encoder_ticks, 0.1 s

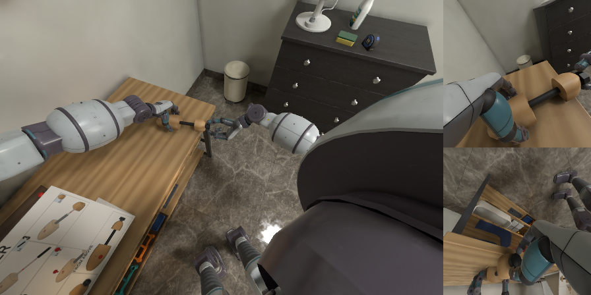R joints 9 41 -15 97 -87 52 -44, 576 -233 24, 66 75 0, -31 27 -91, 20, tips 21 29 153, 22 86 154, 9 54 93. L joints 86 23 -108 82 57 -28 40, 709 -84 25, -9 -9 -99, -75 66 1, 75, tips 21 -11 153, 30 -105 155, 6 -107 155. Torso joints 533. Base. Camera 127 -32 750, 39 -23 -89, -51 -86 0
2152,2512,1882,3157,1053,2641,1542,20,21,29,153,22,86,154,9,54,93,3024,2312,823,2978,2692,1727,2498,75,21,-11,153,30,-105,155,6,-107,155,533,0,0,2048

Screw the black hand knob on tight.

2180,2506,1880,3110,1142,2717,1586,16,21,32,153,22,82,154,9,55,92,3024,2311,823,2976,2694,1728,2496,60,23,-51,146,30,-81,152,7,-92,152,533,0,0,2048
